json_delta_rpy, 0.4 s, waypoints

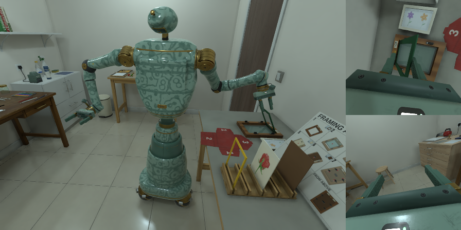R 283 -541 70, 99 -14 -7, -14 -99 -1, 110. L 24 659 164, 28 34 -90, 15 -94 -31, 41. Base. Camera 1053 225 573, -88 -15 -45, -18 98 2

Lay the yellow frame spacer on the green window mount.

{"right": {"position": {"x": 0.3, "y": -0.1, "z": -0.1}}, "left": {"position": {"x": 17.9, "y": -93.3, "z": -115.1}, "rotation": {"roll": 0.0, "pitch": -0.1, "yaw": 0.0}}}
